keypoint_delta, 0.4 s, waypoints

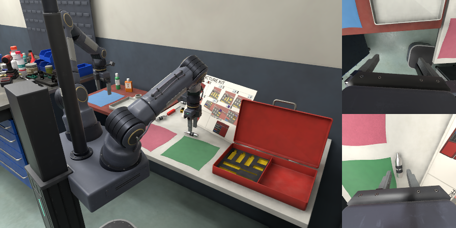R 105 685 1206, 0 100 0, 57 0 82, 42. L -416 545 1429, 0 100 0, 71 0 -70, 110. Base. Camera 741, -1 45 89, 100 2 0

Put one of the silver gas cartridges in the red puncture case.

R499533500501500499500500500 L500500500501500500501500500
